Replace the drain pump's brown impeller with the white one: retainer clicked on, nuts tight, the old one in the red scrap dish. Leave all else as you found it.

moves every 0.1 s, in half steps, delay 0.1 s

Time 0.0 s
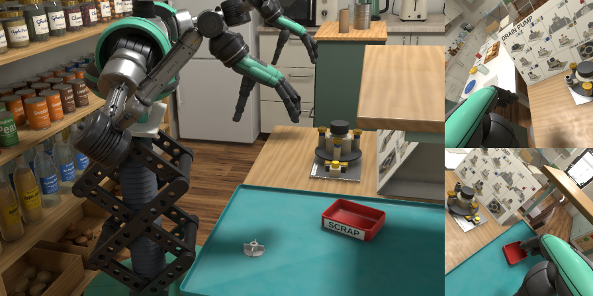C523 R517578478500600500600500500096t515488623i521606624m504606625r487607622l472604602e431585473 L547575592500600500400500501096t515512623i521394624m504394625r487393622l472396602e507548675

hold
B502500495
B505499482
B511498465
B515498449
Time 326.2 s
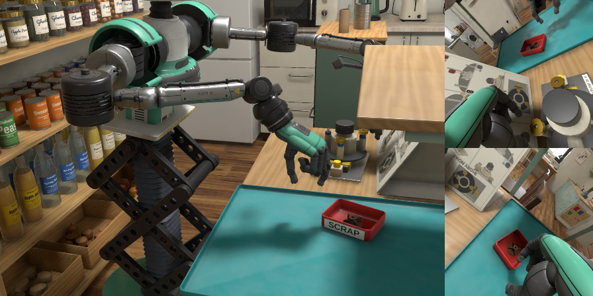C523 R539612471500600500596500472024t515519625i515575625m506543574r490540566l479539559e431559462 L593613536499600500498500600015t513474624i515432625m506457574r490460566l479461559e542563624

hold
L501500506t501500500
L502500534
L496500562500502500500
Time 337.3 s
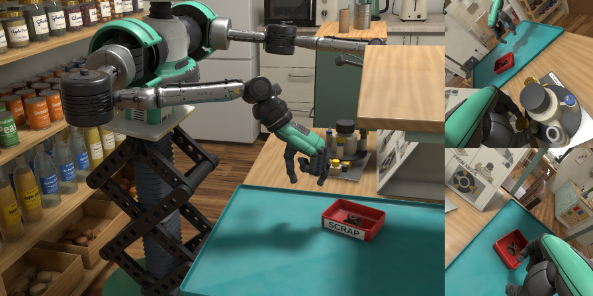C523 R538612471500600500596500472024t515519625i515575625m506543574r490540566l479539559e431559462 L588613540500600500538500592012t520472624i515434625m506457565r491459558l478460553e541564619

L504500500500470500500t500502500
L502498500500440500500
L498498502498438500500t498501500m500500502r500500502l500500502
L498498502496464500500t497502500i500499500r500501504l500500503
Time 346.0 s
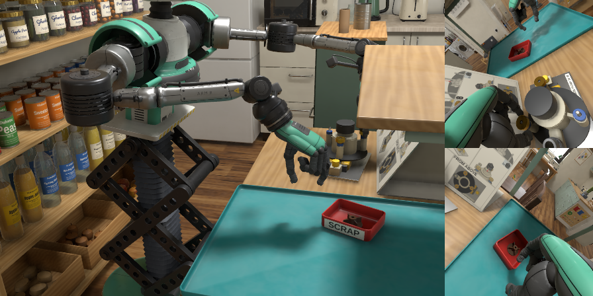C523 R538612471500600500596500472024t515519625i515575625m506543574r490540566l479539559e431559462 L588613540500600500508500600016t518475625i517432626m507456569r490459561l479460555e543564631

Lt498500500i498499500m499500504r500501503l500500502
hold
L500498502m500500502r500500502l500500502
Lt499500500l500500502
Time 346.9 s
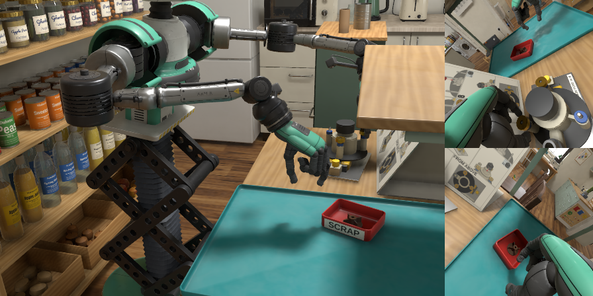C523 R538612471500600500596500472024t515519625i515575625m506543574r490540566l479539559e431559462 L588613540500600500508500600016t515475625i515431626m506457574r490460566l479461559e543564631

hold
L498500500t500496500i500504500
L498500498t500494500i500506500
Li500506500
L498498500t500496499i500505499
Lt501487496i502512496m500500498r500500498l500500498
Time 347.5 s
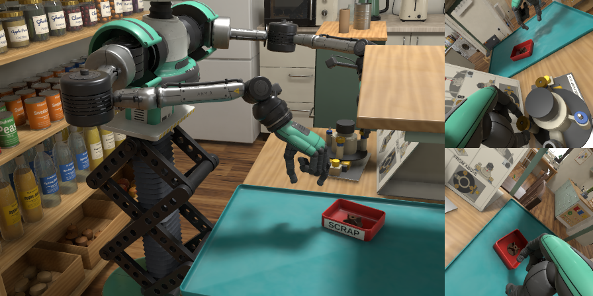C523 R538612471500600500596500472024t515519625i515575625m506543574r490540566l479539559e431559462 L588613540500600500508500600011t515472625i515435626m506457574r490460566l479461559e543564631

L500500500502504500500t502479493i503519493m500500497r500500497
L500500500502530498500m500500497l501500497
L498498500502558498500t503478492i504521491m500500497r500500497
L496498500500558500500t502476491i504524490m500500497r500500497l501499498
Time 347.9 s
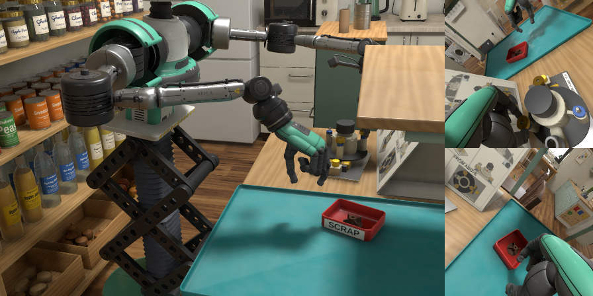C523 R538612471500600500596500472024t515519625i515575625m506543574r490540566l479539559e431559462 L589613540501600500527499596007t516469624i515436625m506456570r490460563l479461556e542565624

L494498499500534502500i505526489m500500497r500500497l500500498
Lt500475490m500500497r500500497l500500498
Lm500500497r500500497l500500498
hold
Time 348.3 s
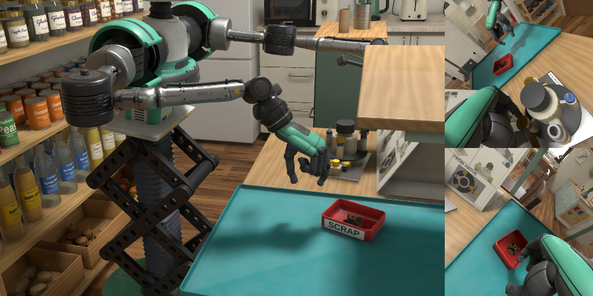C523 R538612471500600500596500472024t515519625i515575625m506543574r490540566l479539559e431559462 L588613540500600500541500591007t517469624i515436625m506456566r491460559l479460554e540564616

Lt500486495i502515495r500500499
Lt500499500i500502500m500500501r500500501l500500501
Lt500501500i500499500m500500502
Lt500501500i500498500
Lt500501500i500498500
Lt500502500i500498500
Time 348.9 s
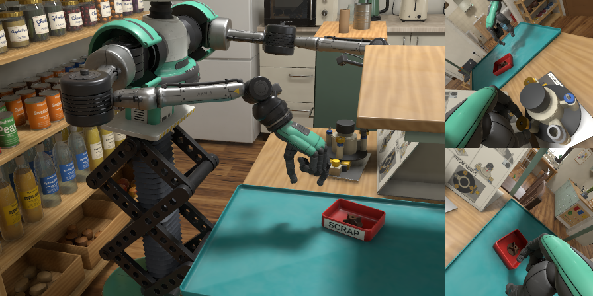C523 R538612471500600500596500472024t515519625i515575625m506543574r490540566l479539559e431559462 L588613540500600500541500591013t516473624i515433625m506456567r491460560l479460554e540564616

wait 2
Lt500502500i500499500m500500502r500500502l500500502
Lt499502500i500499500m500499503
Li500499500m500499503r500500502
Li500499500m500500502r500500502l500500502
Lm500500502
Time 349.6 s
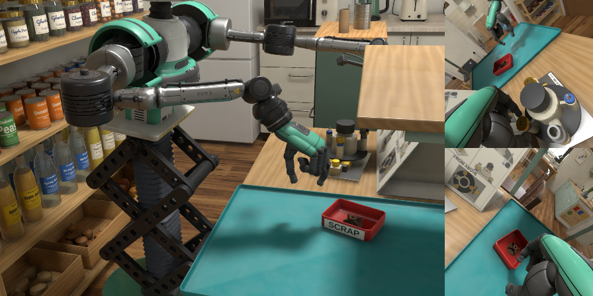C523 R538612471500600500596500472024t515519625i515575625m506543574r490540566l479539559e431559462 L588613540500600500541500591017t516475624i515431625m506456571r491460563l478460557e540564616

Lm500500502r499500502l500500502
Lm500500502r499500502l500500502
Lr500500502
Lm500500502r500500502
L498500500
Ll501501501
hold
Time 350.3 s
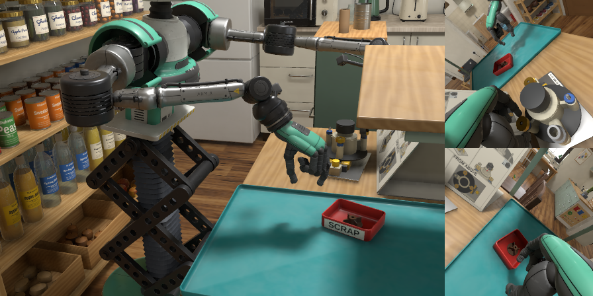C523 R538612471500600500596500472024t515519625i515575625m506543574r490540566l479539559e431559462 L588613540500600500541500591017t516475624i515431625m507456574r490460566l478460559e540564617

hold
hold
L502498500500496500500
L502498500500478500500
L502498500500456500500e517502571
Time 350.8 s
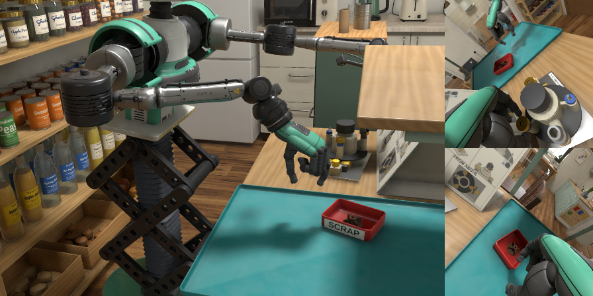C523 R538612471500600500596500472024t515519625i515575625m506543574r490540566l479539559e431559462 L588613540500600500536500593017t516475624i515431625m507456574r490460566l479461560e541564619

L500500502498444500500
L498498502498448500500
L496498500498466500500
hold
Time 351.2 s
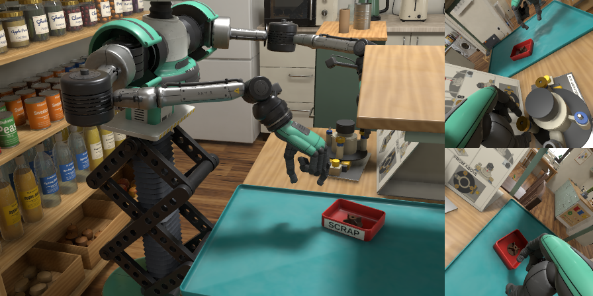C523 R538612471500600500596500472024t515519625i515575625m506543574r490540566l479539559e431559462 L588613540500600500502500600017t516475624i515431625m507456574r490460566l479461560e543564632

hold
hold
hold
hold
L502500502t500499500i500501500
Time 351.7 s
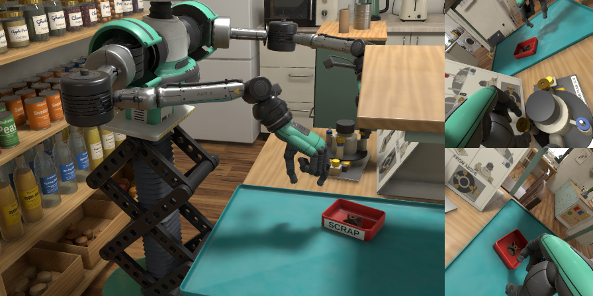C523 R538612471500600500596500472024t515519625i515575625m506543574r490540566l479539559e431559462 L588613540500600500501500600017t516476624i515431625m507456574r490460566l479461560e543564633

Lt500496500i500504500
hold
Lt500496500i500504500
Lt499500500i499500500
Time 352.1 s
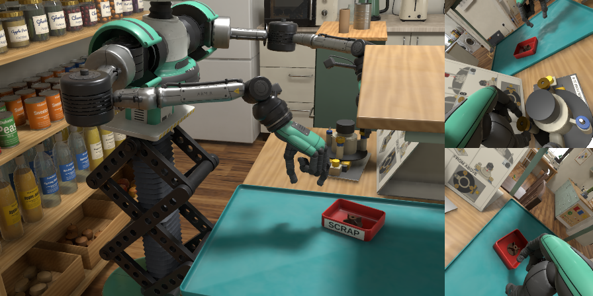C523 R538612471500600500596500472024t515519625i515575625m506543574r490540566l479539559e431559462 L588613540500600500501500600013t516473624i515434625m507456574r490460566l479461560e543564633

L500500500500504500500t500493498i501506498m500500499r500499499l500500499
L500500500500522500500t501485496i502514496m500500497r500500497l500500497
L500500500502544500500t501488497i502511497l501500497
L500500500502556500500t500489497i501511497m500500497r500500497
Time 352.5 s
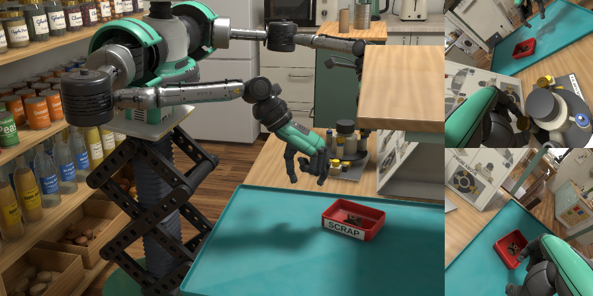C523 R538612471500600500596500472024t515519625i515575625m506543574r490540566l479539559e431559462 L588613540500600500512500599009t516470624i515436625m507456572r490460564l479461558e543565628

L496500500500556500500i502512497m500500497r500500497l501499497
L494500501500536500500t500488497i503515496m500500497r500500497
Lt499485495i503517494m500500497r500500497l500500498
Lt500481494i503519493m500500497r500500497l500500498
